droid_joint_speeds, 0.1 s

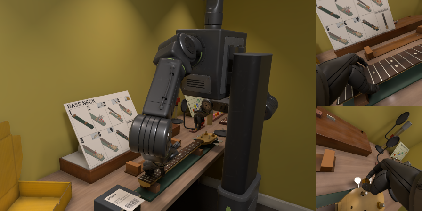R joints -41 12 18 127 0 -58 37, 269 -376 54, 0 0 -100, 80 -61 0, 6, tips 13 26 104, 13 51 105, 6 38 52, -9 36 47, -18 35 43. L joints -27 52 -52 121 -42 -37 109, 197 127 5, 2 -44 -90, -100 -5 0, 34, tips 12 -8 104, 12 -71 105, 5 -38 53, -8 -36 47, -18 -35 43. Torso joints 902. Base. Camera -350 892 525, 56 -79 -24, -81 -59 3

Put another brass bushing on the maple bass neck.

[-0.13, 0.18, -0.10, -0.09, -0.15, 0.03, 0.46, 1.00, 0.000, 0.000, 0.000, 0.000, 0.000, 0.000, 0.000, 0.000, 0.000, 0.000, 0.000, 0.000, 0.000, 0.000, 0.000, 0.00, 0.01, 0.00, 0.01, 0.01, -0.01, -0.01, 0.76, 0.000, 0.000, 0.000, 0.000, 0.000, 0.000, 0.000, 0.000, 0.000, 0.000, 0.000, 0.000, 0.000, 0.000, 0.000, -0.003, 0.000, 0.000, 0.00]
